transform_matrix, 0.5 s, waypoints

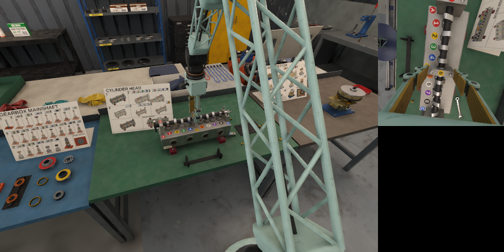R 790 -54 997, 0 0 -100, 100 0 0, 80. Base. Head -16 43. Camera 60 187 1621, 70 -20 -68, -27 -96 0
matrix: -0.004 1.000 -0.002 0.790 1.000 0.004 -0.001 -0.054 -0.001 -0.002 -1.000 0.997; gripper: 0.080
base: 0.000 0.000 0.000
head: -0.279 0.753

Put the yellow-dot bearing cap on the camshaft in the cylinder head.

matrix: -0.005 1.000 -0.001 0.790 1.000 0.005 -0.005 -0.054 -0.005 -0.001 -1.000 0.997; gripper: 0.094
